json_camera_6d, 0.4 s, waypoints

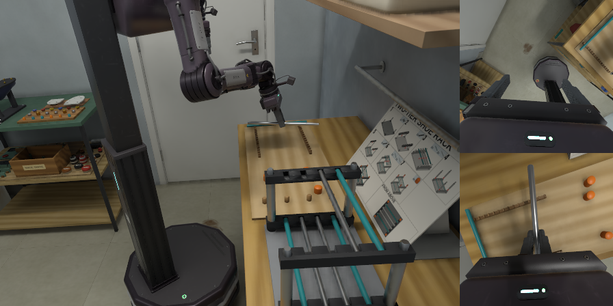R 195 -113 1208, 40 83 39, -22 50 -84, 11. L -125 -457 1428, 8 87 49, 56 37 -74, 110. Base. Camera 634, -8 -87 -49
{"right": {"position": [0.195, -0.113, 1.208], "rotation": [0.887, -0.252, -0.387, -0.221, 0.503, -0.836], "gripper": 0.011}, "left": {"position": [-0.125, -0.457, 1.428], "rotation": [0.824, -0.333, 0.457, 0.561, 0.370, -0.741], "gripper": 0.110}, "base": [0.000, 0.000, 0.000]}

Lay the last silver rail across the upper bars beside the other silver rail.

{"right": {"position": [0.190, -0.085, 1.059], "rotation": [0.732, -0.072, -0.678, -0.586, 0.440, -0.680], "gripper": 0.007}, "left": {"position": [-0.125, -0.457, 1.427], "rotation": [0.825, -0.333, 0.457, 0.560, 0.371, -0.741], "gripper": 0.110}, "base": [0.000, 0.000, 0.000]}
